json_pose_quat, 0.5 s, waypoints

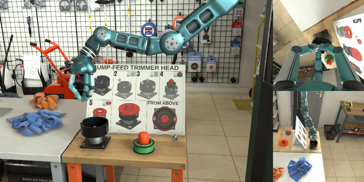R 687 26 1033, 7 15 -99, -94 -32 -11, 8, tips 0 -14 152, 9 5 152, -11 6 152. Base. Camera 562 1108 1385, -7 -95 -30, -100 8 -2
{"arm": {"position": [0.687, 0.026, 1.033], "rotation": [0.081, -0.813, 0.576, 0.015], "gripper": 0.008, "thumb": [0.000, -0.014, 0.152], "index": [0.009, 0.005, 0.152], "middle": [-0.011, 0.006, 0.152]}, "base": [0.000, 0.000, 0.000]}

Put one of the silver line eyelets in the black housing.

{"arm": {"position": [0.699, 0.042, 0.974], "rotation": [0.085, -0.810, 0.581, 0.012], "gripper": 0.000, "thumb": [-0.001, -0.005, 0.148], "index": [0.006, 0.002, 0.149], "middle": [-0.002, -0.004, 0.146]}}
